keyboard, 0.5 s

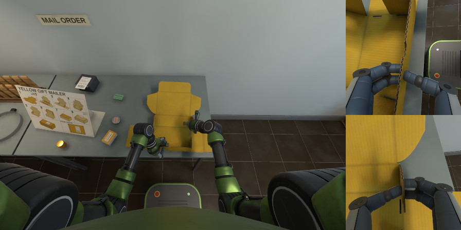R 128 864 441, 1 83 56, 100 0 -2, 0, tips 0 -8 127, 12 6 130, -12 5 129. L -50 876 280, 41 88 23, -1 26 -97, 0, tips 0 7 126, 12 -7 129, -12 -6 129. Base. Head 0 60. Camera 925, 0 87 50, 100 0 0

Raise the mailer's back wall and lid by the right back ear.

R> f21 s37 i4 L> s1 thumb 0 0 1 middle 0 1 -1
